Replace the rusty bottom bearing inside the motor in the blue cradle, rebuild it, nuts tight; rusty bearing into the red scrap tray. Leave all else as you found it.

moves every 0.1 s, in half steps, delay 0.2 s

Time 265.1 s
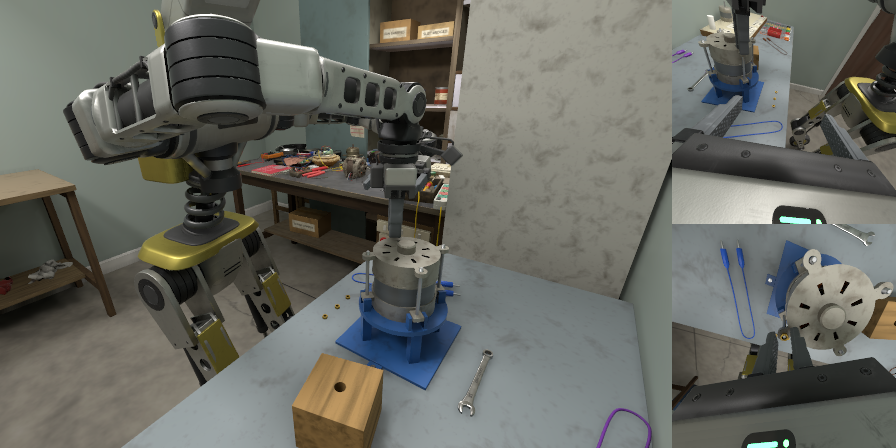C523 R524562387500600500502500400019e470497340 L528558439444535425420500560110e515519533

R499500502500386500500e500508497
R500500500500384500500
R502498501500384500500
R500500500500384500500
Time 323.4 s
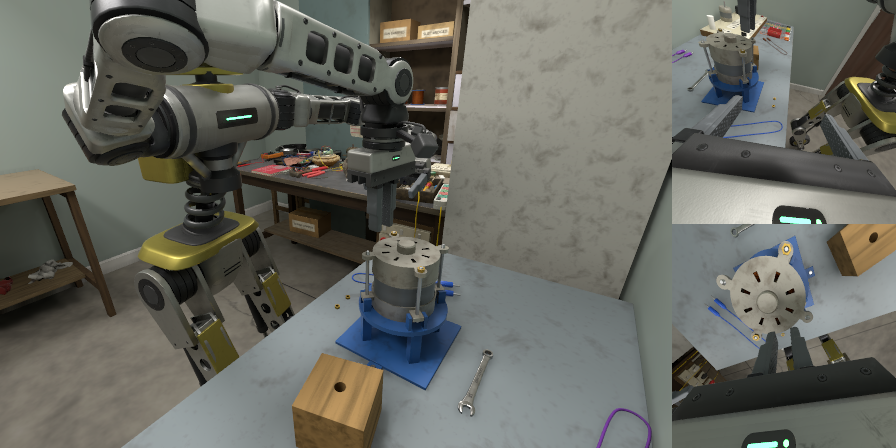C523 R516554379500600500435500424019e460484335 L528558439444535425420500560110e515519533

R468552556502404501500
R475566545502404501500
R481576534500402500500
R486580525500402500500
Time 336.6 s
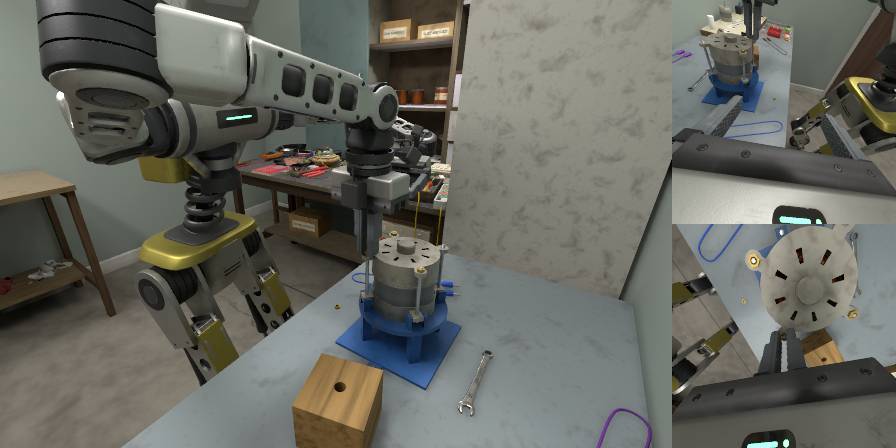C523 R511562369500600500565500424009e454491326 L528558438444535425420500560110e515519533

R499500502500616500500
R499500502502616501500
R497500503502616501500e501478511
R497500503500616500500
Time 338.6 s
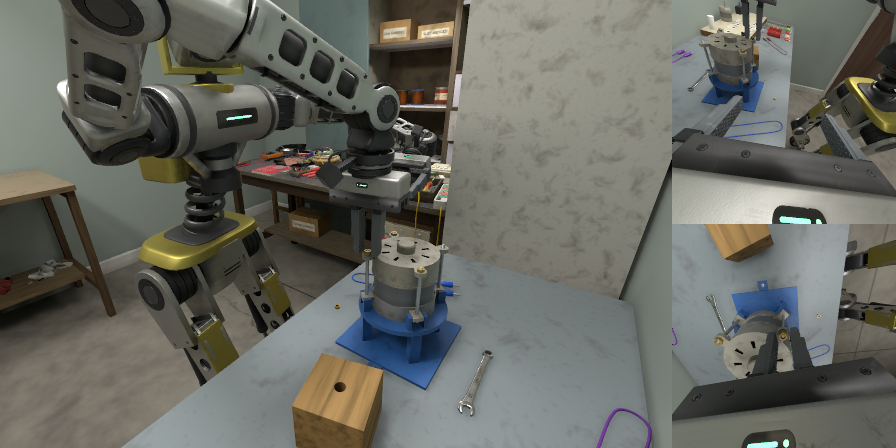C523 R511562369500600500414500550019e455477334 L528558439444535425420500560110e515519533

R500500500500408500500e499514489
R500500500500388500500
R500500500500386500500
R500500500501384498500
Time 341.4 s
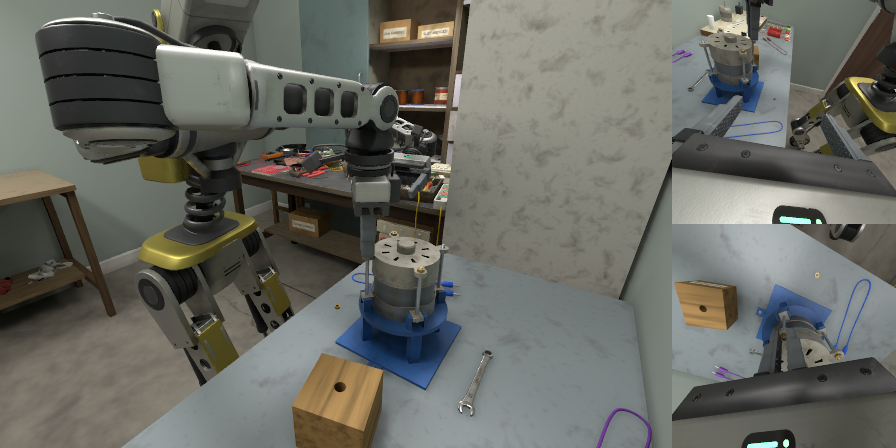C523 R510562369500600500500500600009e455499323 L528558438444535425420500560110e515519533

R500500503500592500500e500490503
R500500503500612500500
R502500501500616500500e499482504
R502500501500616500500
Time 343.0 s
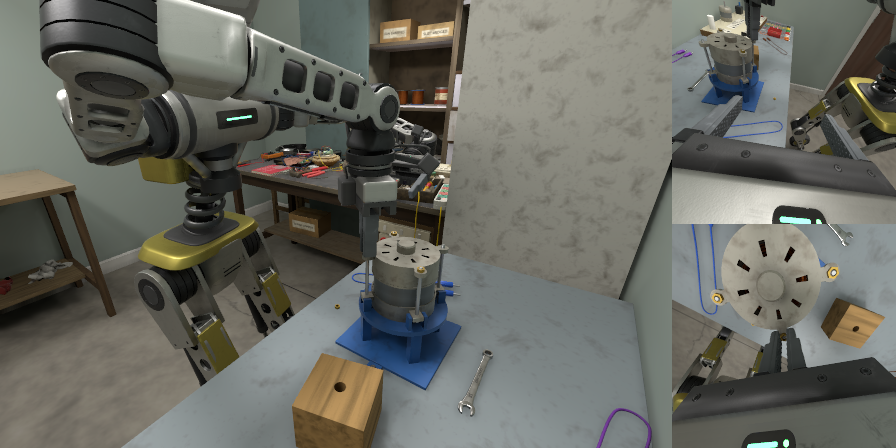C523 R511562369500600500506500400009e455489327 L528558438444535425420500560110e515519533

R497500503500616500500
R497500503502616501500
R499500504502614501500
R499500504500614500500e500474516
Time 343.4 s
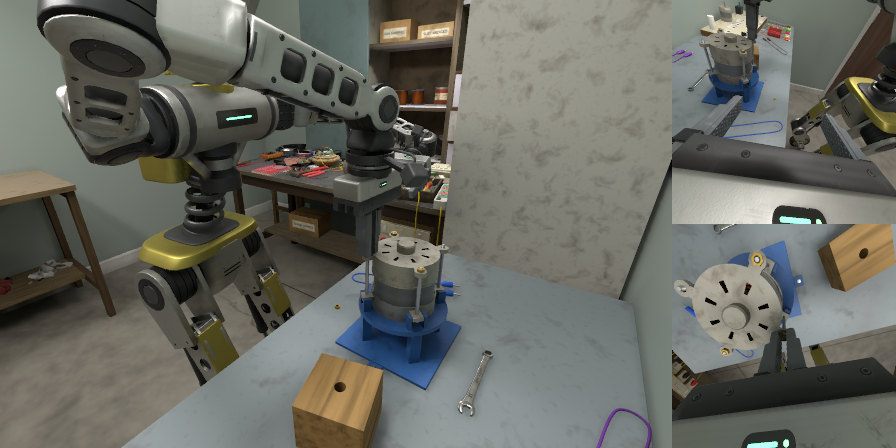C523 R511562368500600500427500432009e454485329 L528558438444535425420500560110e515519533

R499500504500616500500
R499500504500616500500
R499500504503608500500
R499500504501566498500
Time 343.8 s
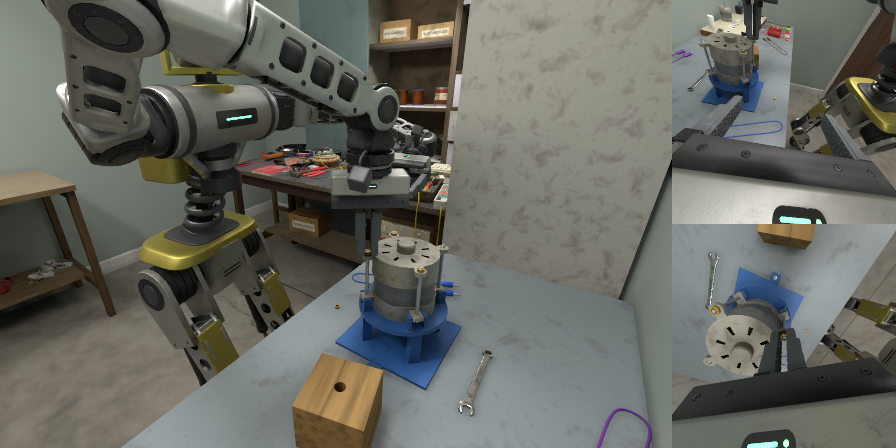C523 R511562368500600499401500512009e455480332 L528558438444535425420500560110e515519533

R500500503500524500500
hold
hold
R500500503502498501510
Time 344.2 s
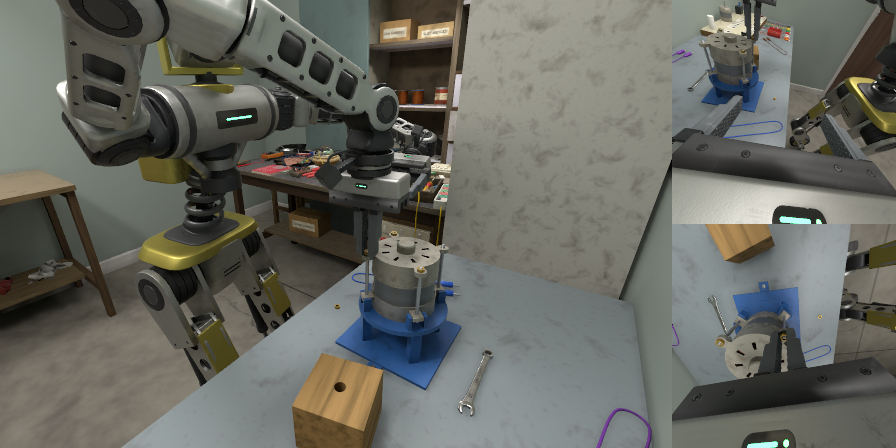C523 R510562368500600500414500551009e455477334 L528558438444535425420500560110e515519533

hold
hold
hold
R500500500500492500500
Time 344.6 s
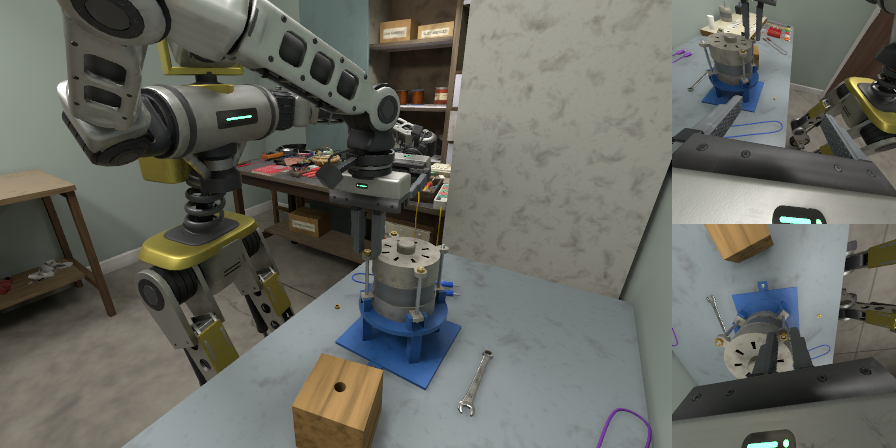C523 R511562369500600500414500551019e455477334 L528558439444535425420500560110e515519533

R500500500500452500500
R500500500501408498500
R500502500501388498500e499520486
R500500500498384499500
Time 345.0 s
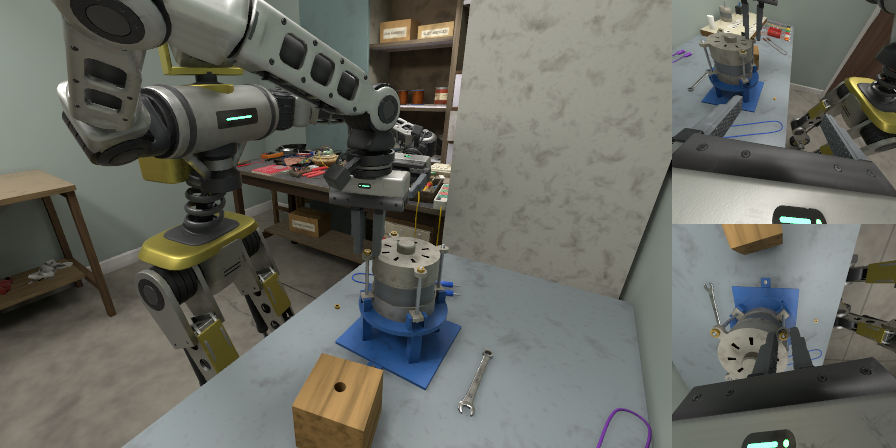C523 R511562369499600500407499537019e455478333 L528558439444535425420500560110e515519533

R500500500498384499500
R500500500500384500500
R500500500500384500500
R500500500500384500500
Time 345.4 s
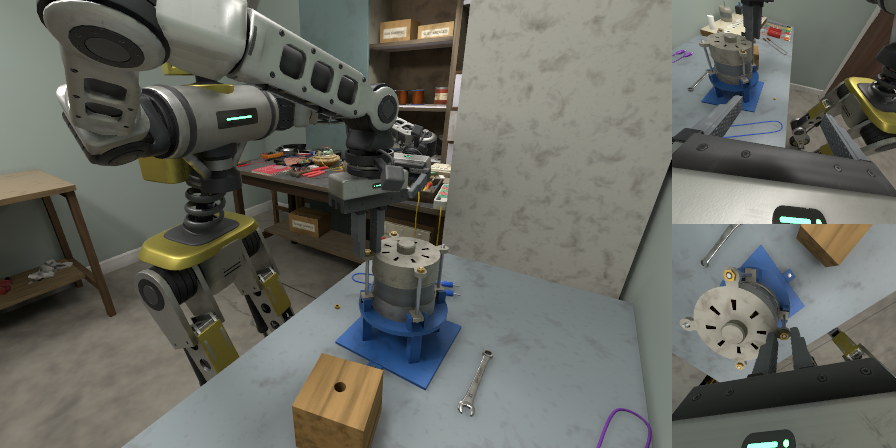C523 R510562369500600500417500444019e454483330 L528558439444535425420500560110e515519533

R500500500500384500500e501514493
R500500500500386500500
R500500500500386500500
R500502500500384500500
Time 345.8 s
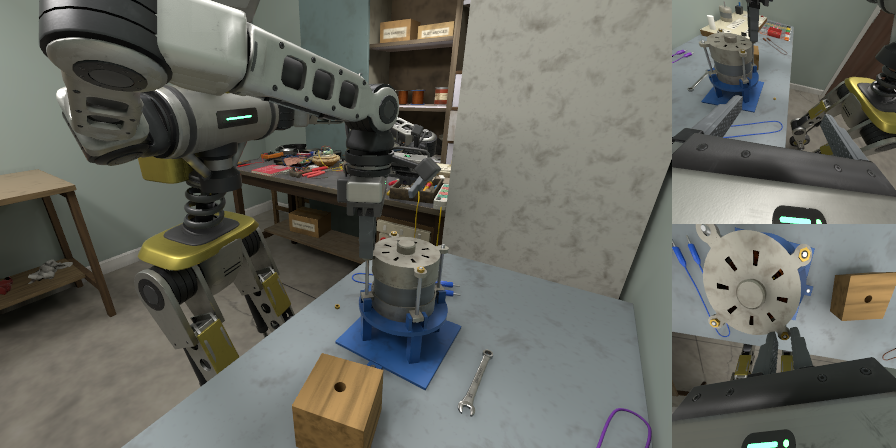C523 R511562369500600500489500401019e455488328 L528557439444535425420500560110e515519533

R500500500500384500500e500514494
R500500500500384500500
R500500500500384500500
R500500500500384500500e500514494
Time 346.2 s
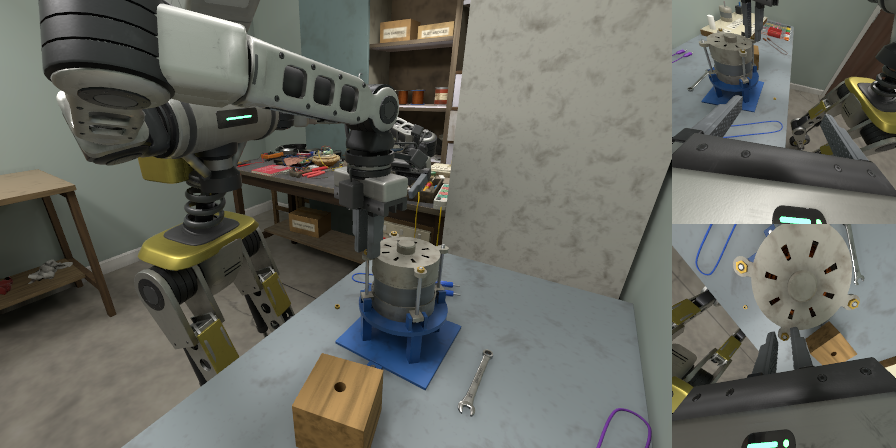C523 R510562369500600500561500421019e455491326 L528558439444535425420500560110e515519533

R500500500500384500500
R500500500500384500500
R500500500500386500500e500510497
R500500500500386500500
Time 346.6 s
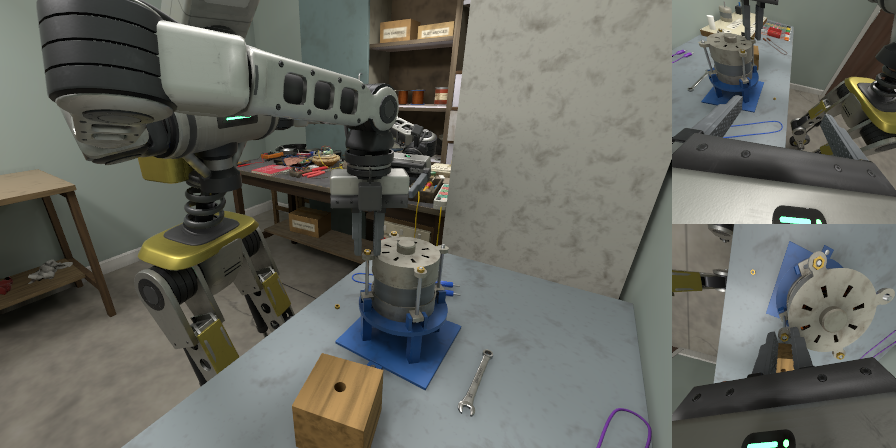C523 R510562369500600500600500496019e455495325 L528558439444535425420500560110e515519533

R500500500500384500500
R500500500500384500500e501508498
R500500500500384500500
R500500500500392500481
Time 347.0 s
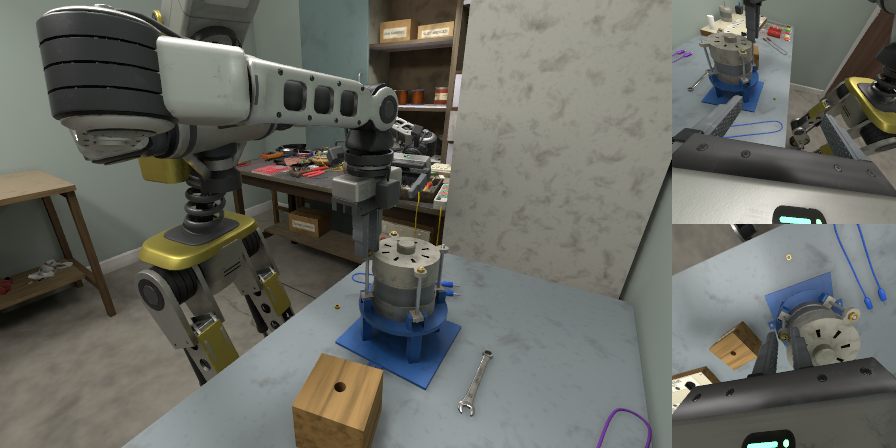C523 R510562369500600500559500581019e455498324 L528558439444535425420500560110e515519533

R500502500500432500500
hold
hold
R500500503500508500500
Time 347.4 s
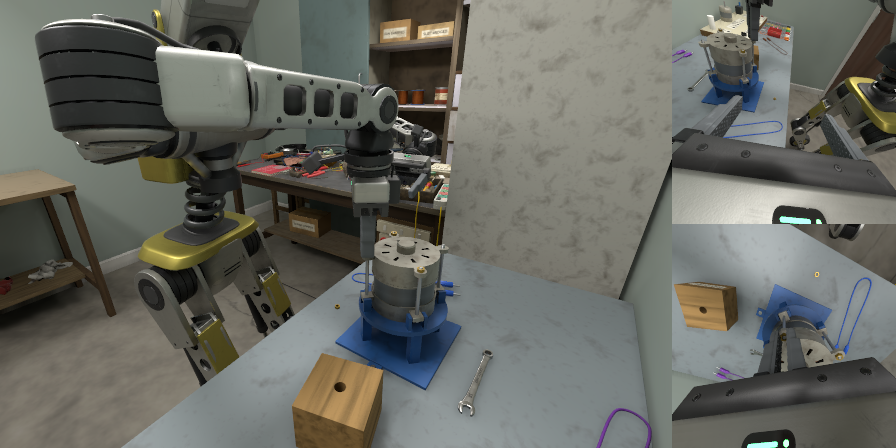C523 R510562369500600500501500600009e454499323 L528558438444535425420500560110e515519533

R500500503500548500500
R500500503500592500500e502488504
R502500501500612500500
R502500501500616500500
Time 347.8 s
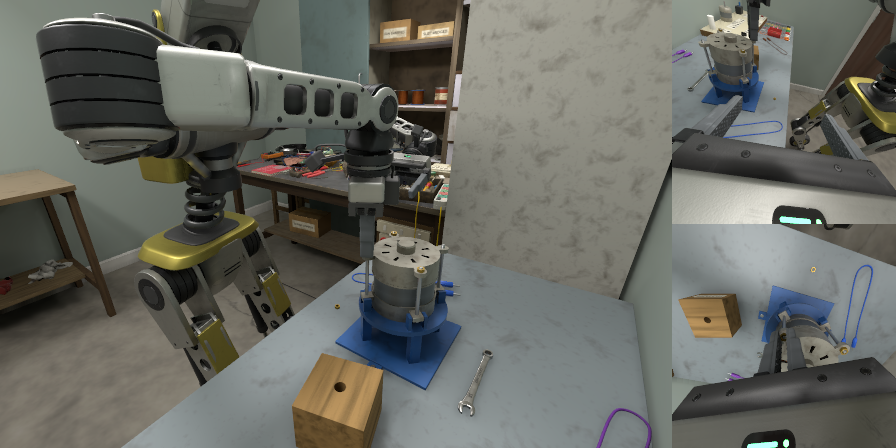C523 R510562369500600500524500597009e455499323 L528558438444535425420500560110e515519533

R502500501500616500500e499484504
R502500501501616498500
R502500501500616500500
R500500500500616500500
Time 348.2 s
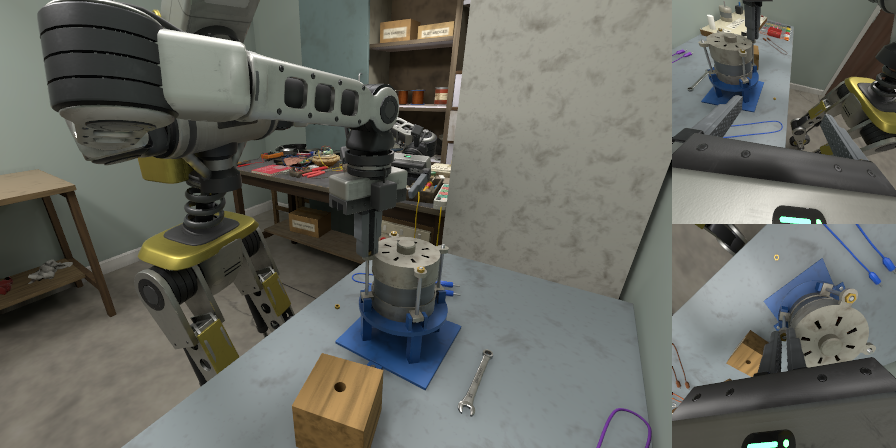C523 R510562369500600500590500544009e455496324 L528558438444535425420500560110e515519533

R500500500500616500500e499484504
R499500502500616500500
R499500502500616500500
R499500502500616500500
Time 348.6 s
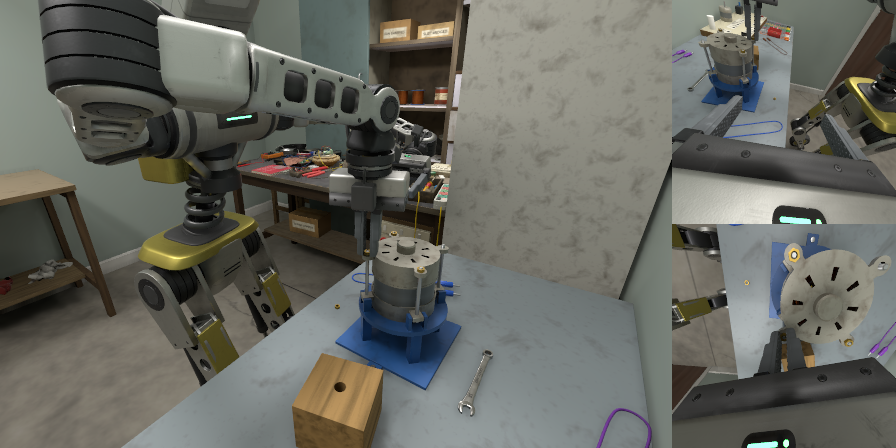C523 R511562369500600500595500469009e455494325 L528558439444535425420500560110e515519533

R499500502500616500500e499480507
R499500502500614500500
R499500502500614500500
R497500503500616500500
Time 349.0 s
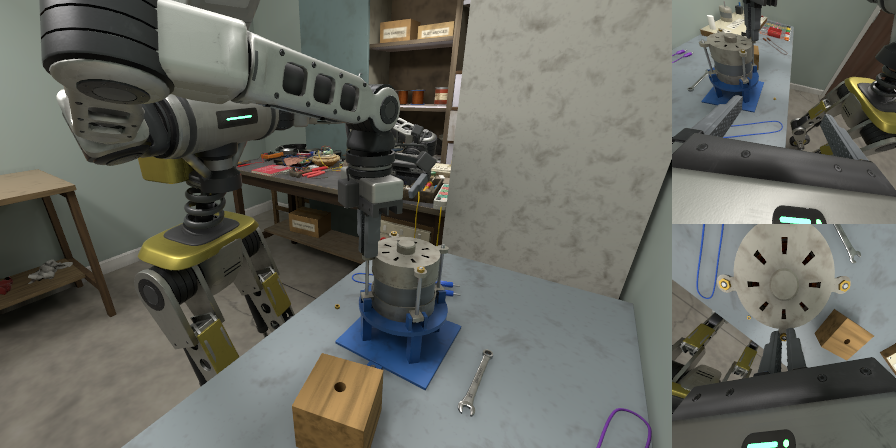C523 R511562369500600500527500404009e455490326 L528558438444535425420500560110e515519533

R497500503500616500500e499478510
R497500503502616501500
R497500503502616501500
R497500503500614500500
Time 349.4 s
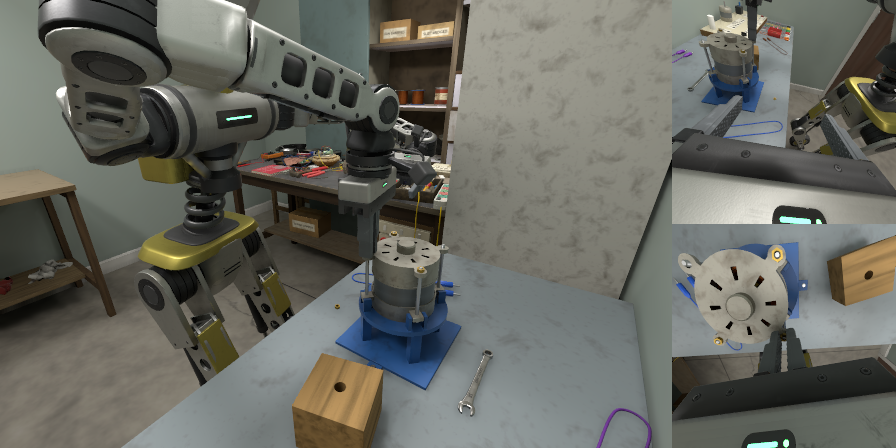C523 R511562368500600500444500417009e455486328 L528558438444535425420500560110e515519533

R499500504500614500500
R499500504502616501500e501474517
R499500504502616501500
R499500504500608500500
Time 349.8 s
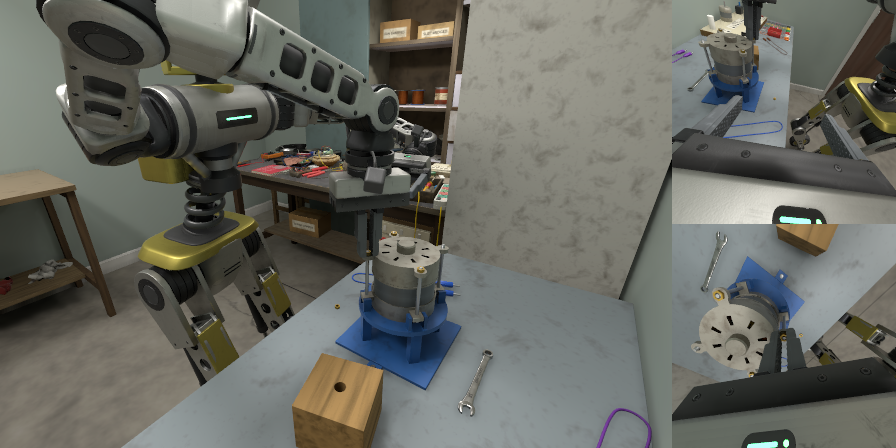C523 R511562368500600500402500479009e455482330 L528558438444535425420500560110e515519533

R499500504500566500500
R499500504500522500500
hold
hold
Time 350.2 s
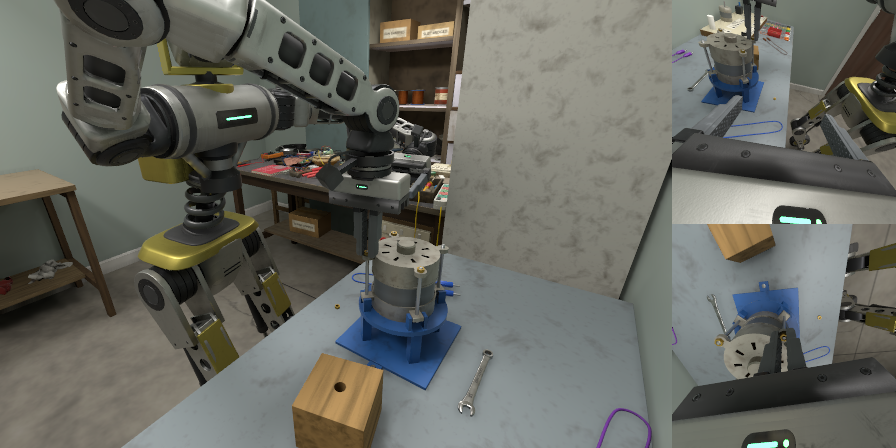C523 R510562368500600500413500549009e455478334 L528558438444535425420500560110e515519533

R500500503502500501510
hold
hold
hold
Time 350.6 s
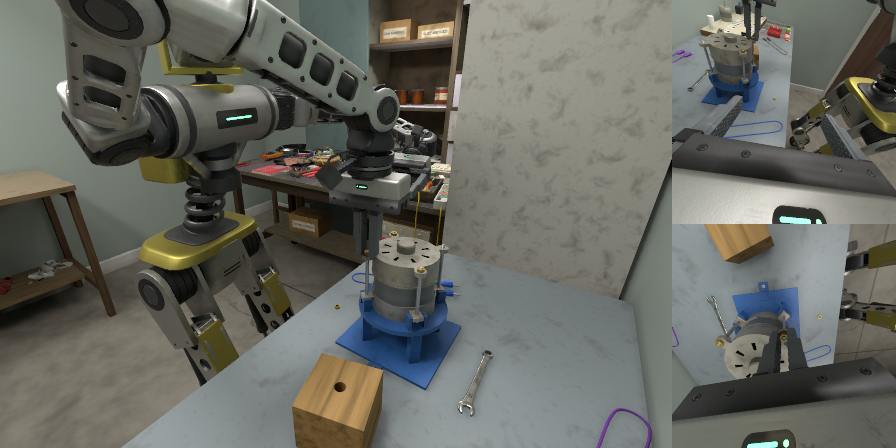C523 R510562369500600500414500551019e455478334 L528558439444535425420500560110e515519533

R500500500500490500500
R500500500500450500500
R500500500501408498500
R500500500501390498500
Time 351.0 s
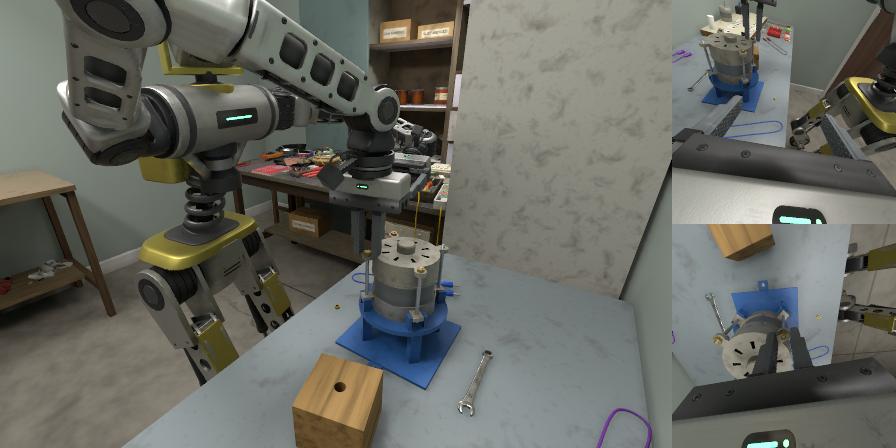C523 R511562369500600500410500544019e455478334 L528558439444535425420500560110e515519533

R500500500498386499500
R500500500498384499500e501518490
R500500500500384500500
R500500500500384500500
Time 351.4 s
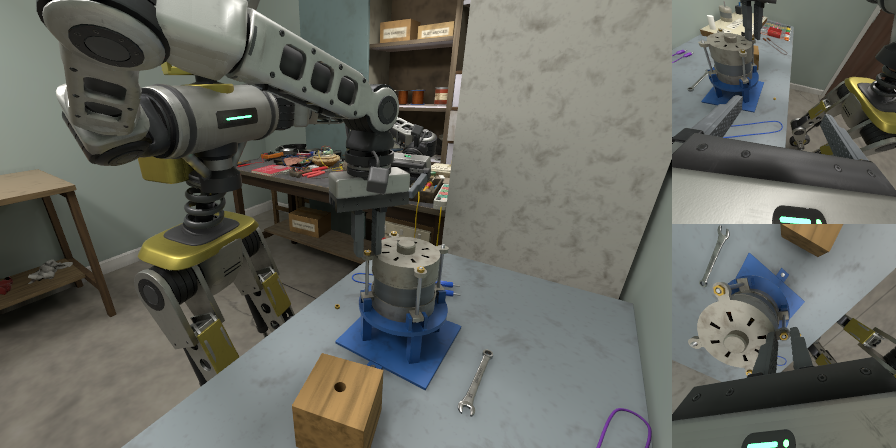C523 R510562369500600500407500464019e455483330 L528558439444535425420500560110e515519533

R500502500500384500500
R500500500500384500500e501516493
R500500500500384500500
R500500500500384500500
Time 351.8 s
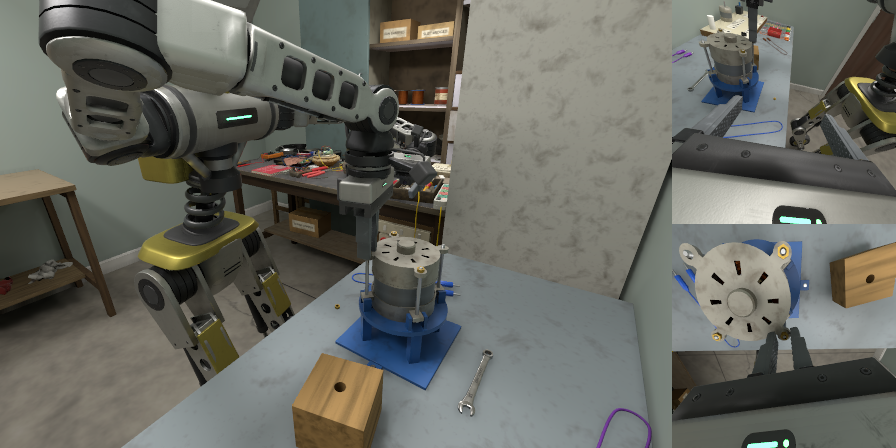C523 R510562369500600500468500405019e455488328 L528558439444535425420500560110e515519533

R500500500500386500500
R500500500500386500500e500512494
R500500500500384500500
R500500500500384500500
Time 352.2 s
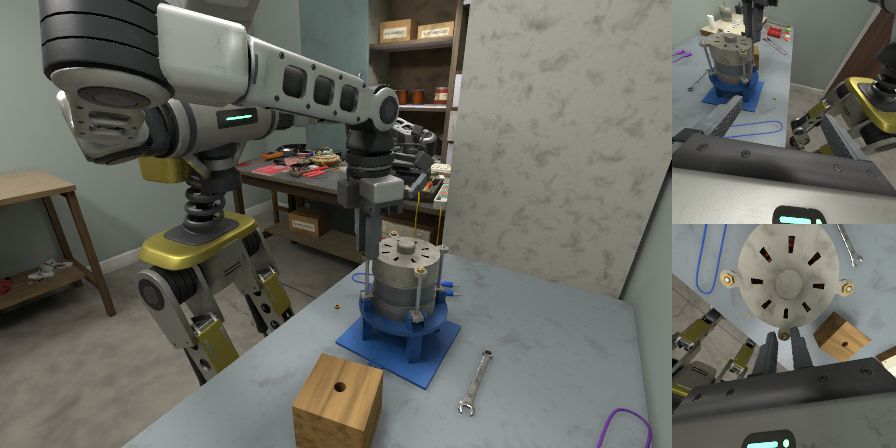C523 R510562369500600500552500414019e455491326 L528558439444535425420500560110e515519533

R500502500500384500500e498510496
R500500500500384500500
R500500500500384500500
R500500500500384500500
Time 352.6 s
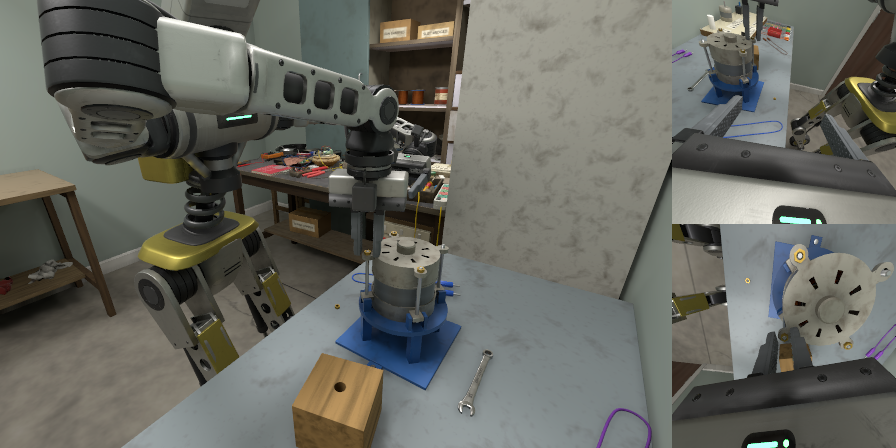C523 R510562369500600500599500485019e455494325 L528558438444535425420500560110e515519533

R500500500500384500500
R500500500500384500500e501508498
R500500500500386500500
R500500500500386500500
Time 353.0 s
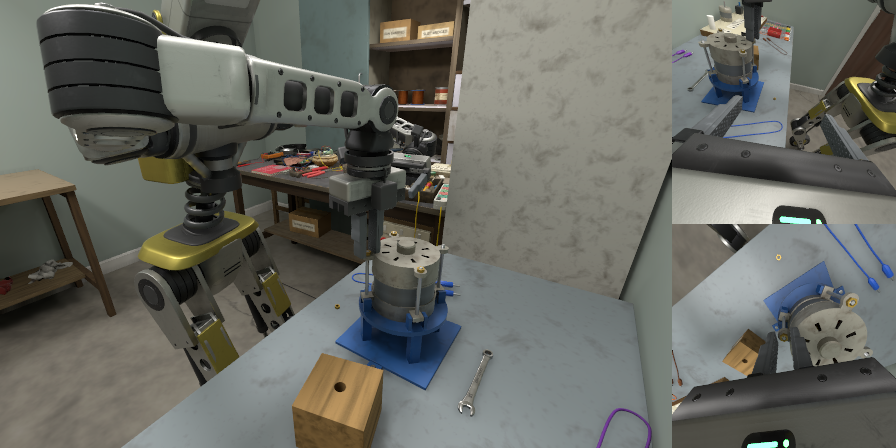C523 R510562369500600500575500566019e455497324 L528558439444535425420500560110e515519533

R500500500500392500481
R500500500500432500500
R500500500500476500500
hold
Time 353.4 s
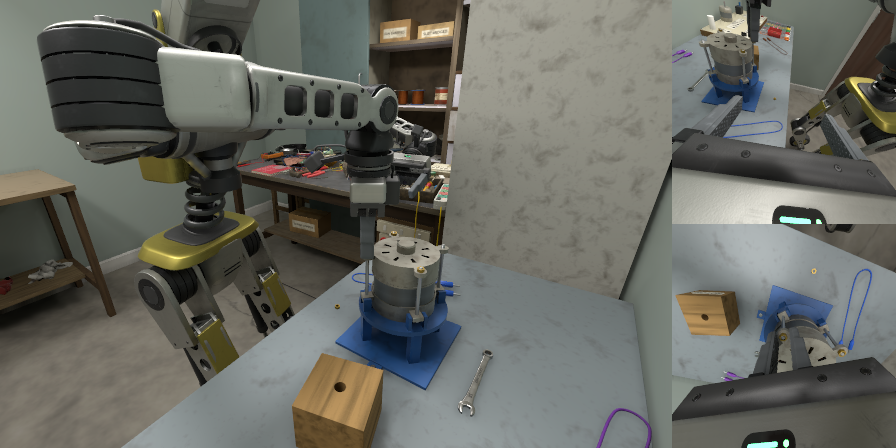C523 R510562369500600500505500600009e455500323 L528558439444535425420500560110e515519533

R500500503500508500500
R500500503500548500500e502488504
R500500503500590500500
R500500503500608500500
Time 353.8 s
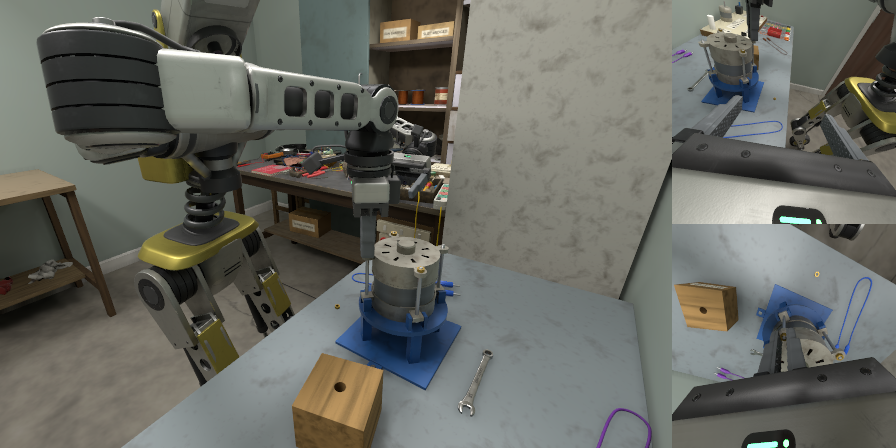C523 R510562369500600500507500600009e455500323 L528558438444535425420500560110e515519533

R500500503500612500500
R502500501500612500500e499484504
R502500501501612498500
R502500501501612498500
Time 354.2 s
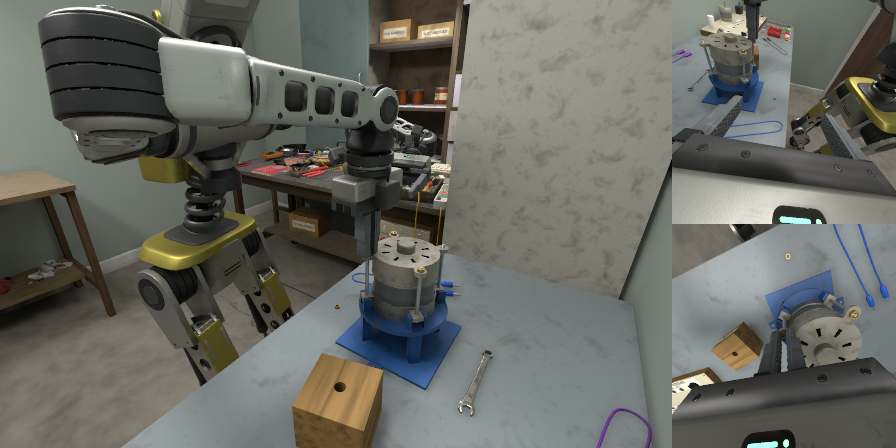C523 R510562369500600499577500564009e455498324 L528558438444535425420500560110e515519533

R499500502500612500500
R499500502500612500500e500488503
R499500502500612500500
R499500502500612500500e500484506
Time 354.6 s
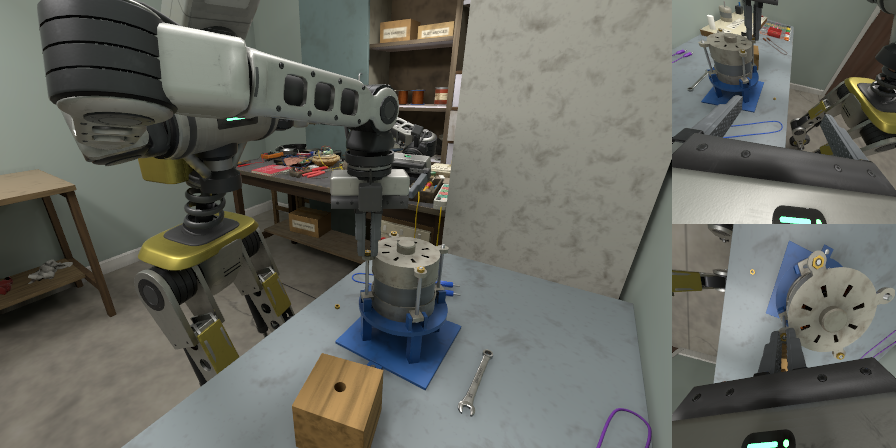C523 R511562369500600500599500485009e455495325 L528558438444535425420500560110e515519533

R499500502500612500500
R499500502500610500500
R499500502500610500500e498482506
R499500502503612500500
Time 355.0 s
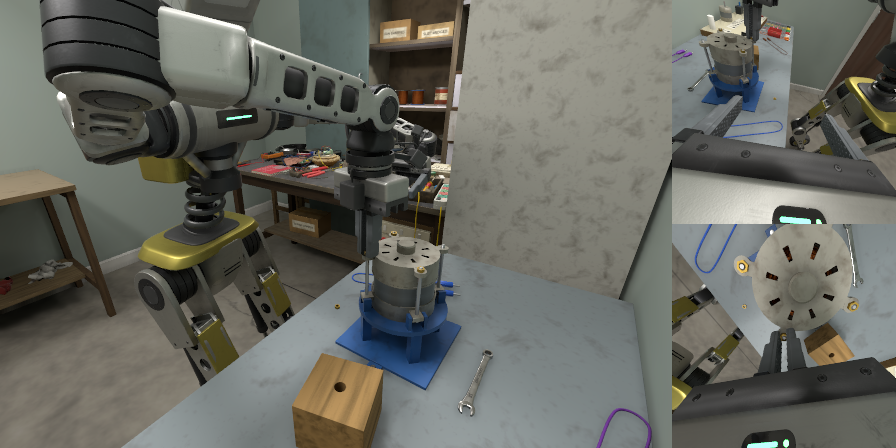C523 R511562369500600500563500422009e455492326 L528558438444535425420500560110e515519533

R499500502502612501500
R497500503500612500500
R497500503500612500500e499478510
R497500503500612500500
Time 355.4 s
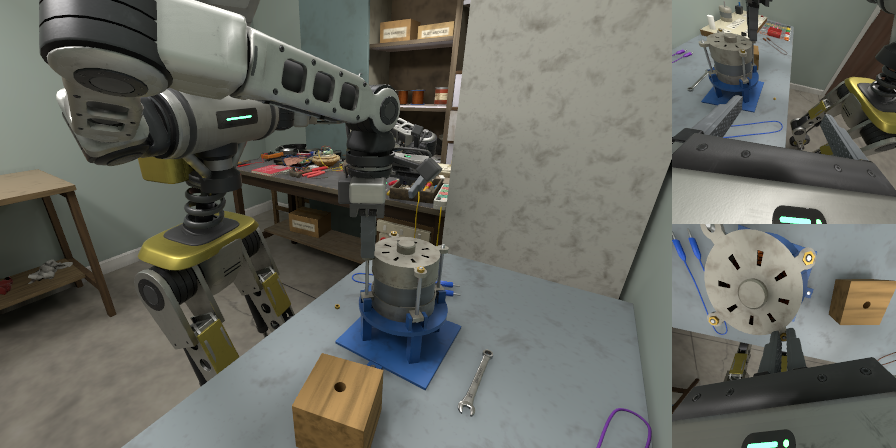C523 R511562368500600500474500403009e455489327 L528558438444535425420500560110e515519533

R497500503502612501500
R499500504502612501500
R499500504502604501500e501476514
R499500504500566500500
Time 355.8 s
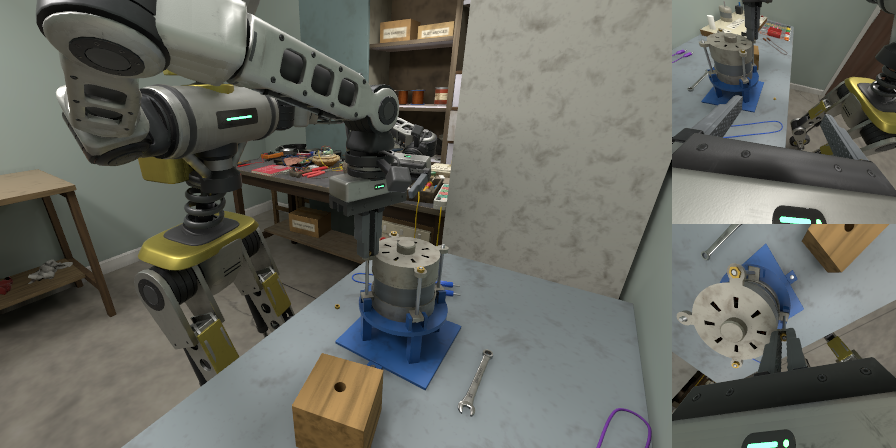C523 R511562368500600500411500455009e454485329 L528558438444535425420500560110e515519533

hold
hold
hold
R500500503503502500510
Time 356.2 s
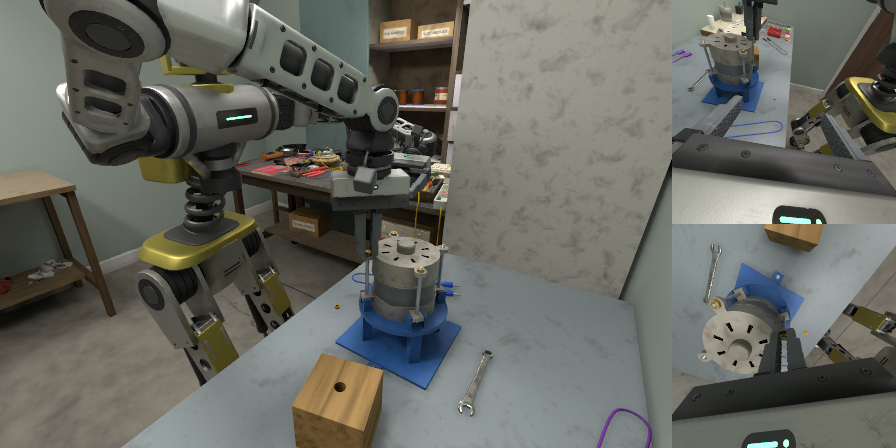C523 R511562368500600499400500493009e455481331 L528558438444535425420500560110e515519533

hold
hold
hold
R500492500500496500500
R500480500500490500500
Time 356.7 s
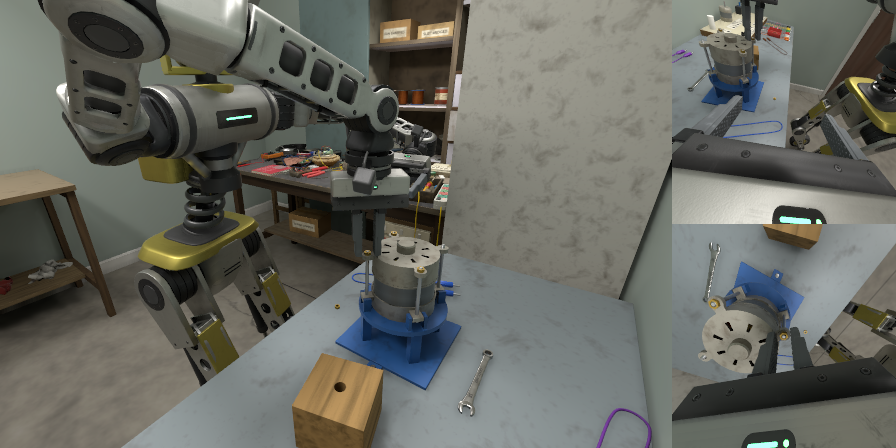C523 R511562369500600500400500493019e455481331 L528558439444535425420500560110e515519533

R498466506500468500500
R491454513499434502500
R484456528500410500500
R476472540500402500500
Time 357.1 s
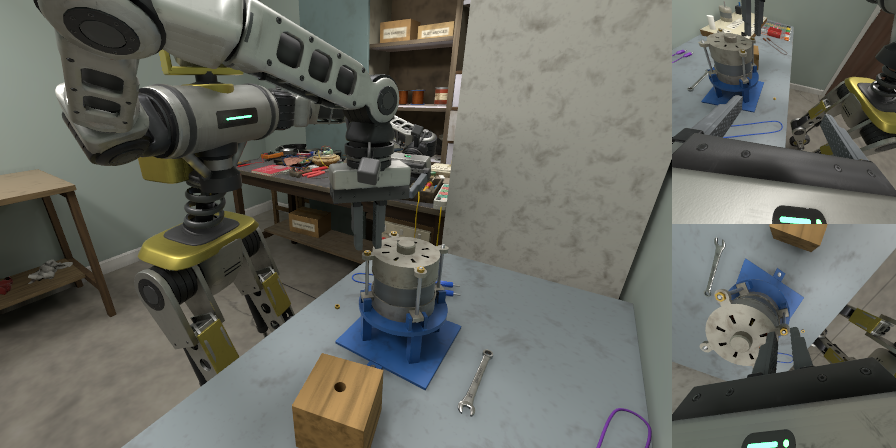C523 R511559369500600500401500487019e453480331 L528558439444535425420500560110e515519533

R473490548500400500500
R472502552500400500500
R473516548500402500500e518512507
R476532543500402500500e520518507
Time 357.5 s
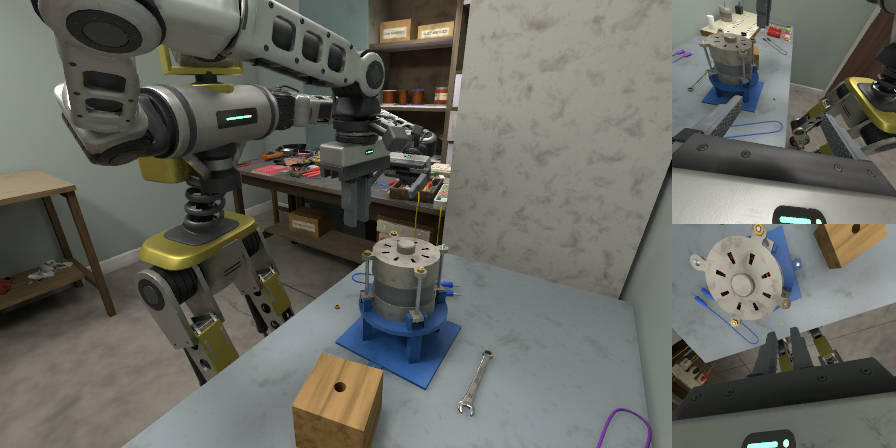C523 R506552377500600500438500422019e453480330 L528558439444535425420500560110e515519533

R480544536500402500500e525528505
R485552527500402500500e524536502
R490556521500400500500e523540501
R491558516500400500500e521538503
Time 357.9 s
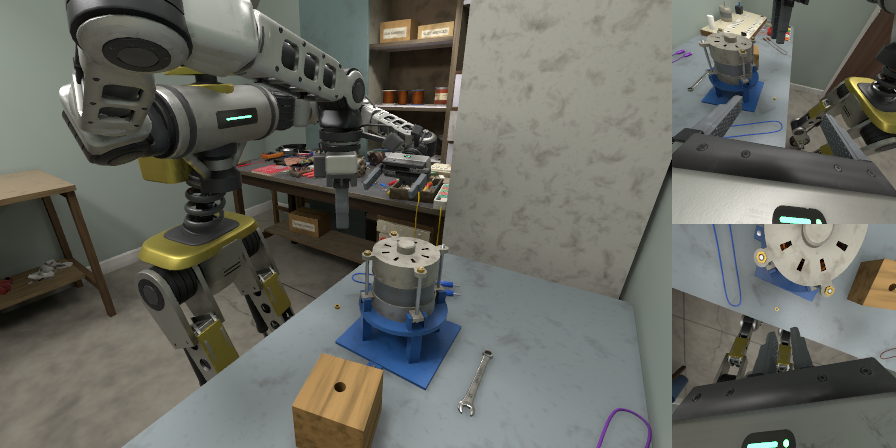C523 R500558387500600500507500400019e458485332 L528558439444535425420500560110e515519533

R492558512502402501500
R495558509502402501500
R496560507500402500500
R498560506501402498500
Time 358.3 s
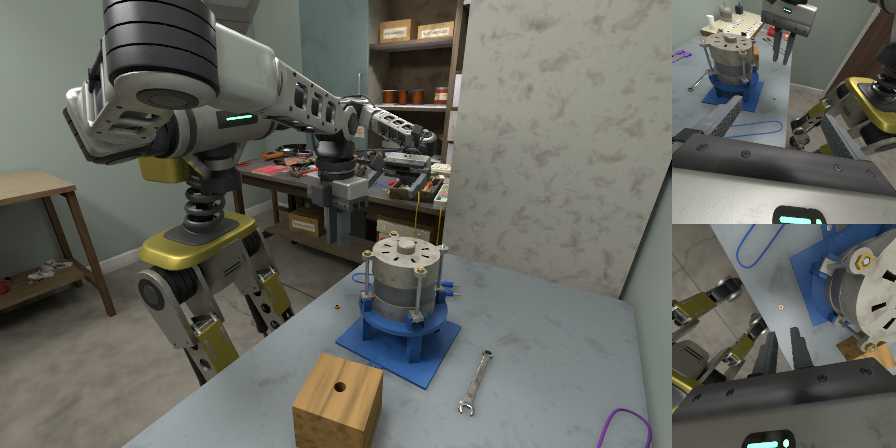C523 R498570391500600500574500432019e462493332 L528557439444535425420500560110e515519533

R498560506501400498500e513532506
R497560503500400500500
R499560502500402500500
R499560502500402500500
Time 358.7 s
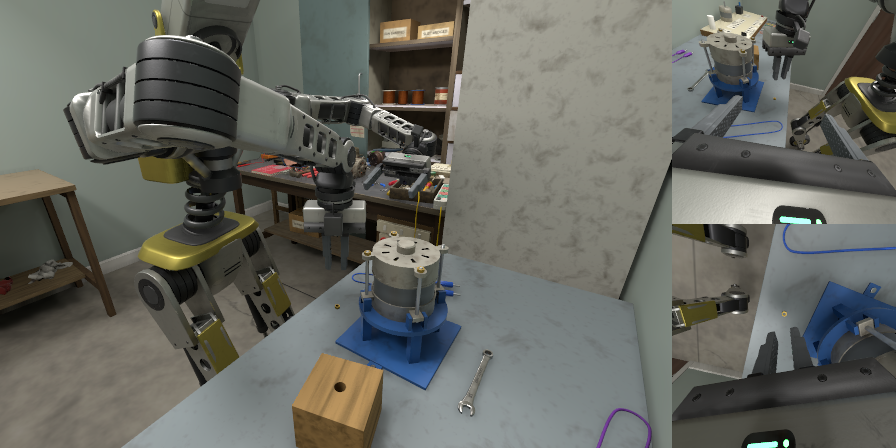C523 R498584392500600500600500501019e466502333 L528558439444535425420500560110e515519533

R500554500500416500500
R500542500500440500500
R500526500500466500500
R500510500
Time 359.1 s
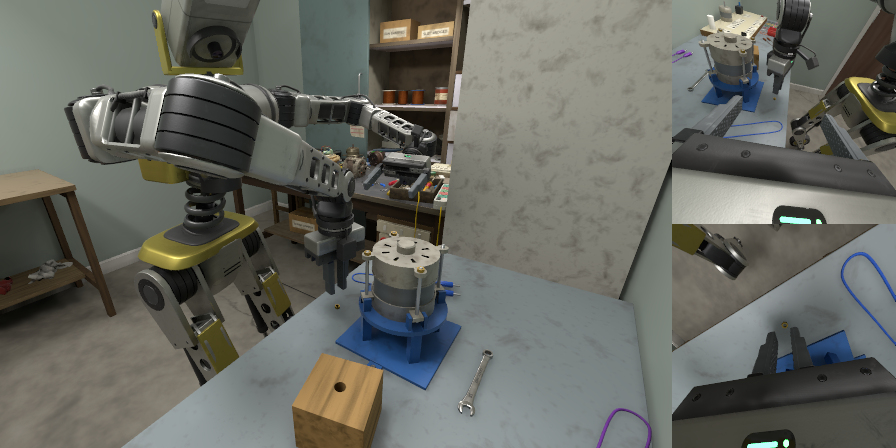C523 R497595392500600500580500560019e468510335 L528558439444535425420500560110e515519533

R500502500501498498500
hold
hold
R501512498
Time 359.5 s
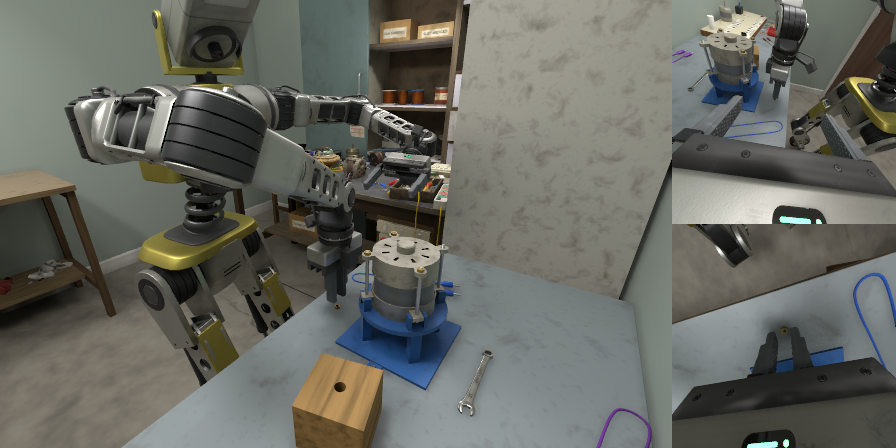C523 R498600392500600500565500576019e469512335 L528558439444535425420500560110e515519533

R501524498e506510508
R501528498
R501524498
R500516500
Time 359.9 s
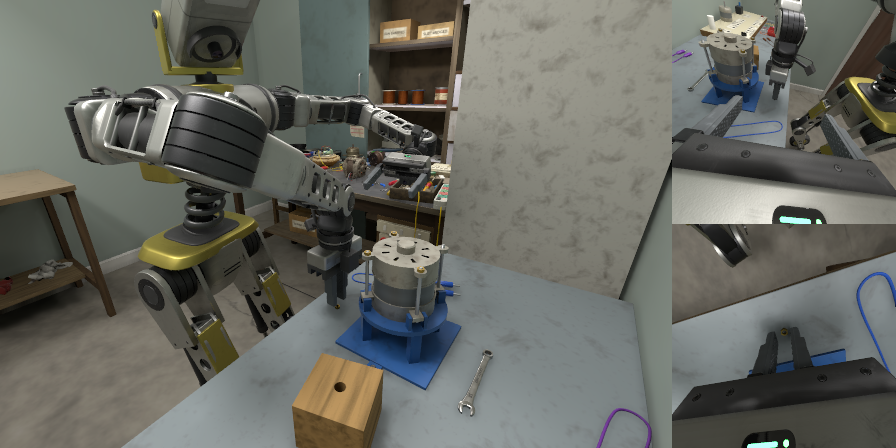C523 R498602392500600501565500576019e469513335 L528558439444535425420500560110e515519533

hold
R500500500
R500500500500500500481
hold
